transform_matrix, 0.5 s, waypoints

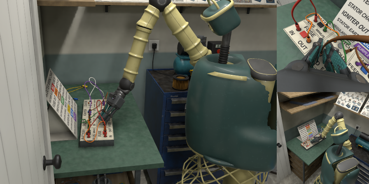R 632 60 80, 42 58 -70, 81 -59 -1, 11. Base. Camera 211 1372 813, 16 -91 -38, -98 -19 4
matrix: 0.416 0.809 0.416 0.632 0.563 -0.588 0.581 0.060 0.714 -0.007 -0.700 0.080; gripper: 0.011
base: 0.000 0.000 0.000

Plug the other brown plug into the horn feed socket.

matrix: 0.420 0.809 0.412 0.633 0.569 -0.588 0.575 0.060 0.707 -0.007 -0.707 0.079; gripper: 0.026
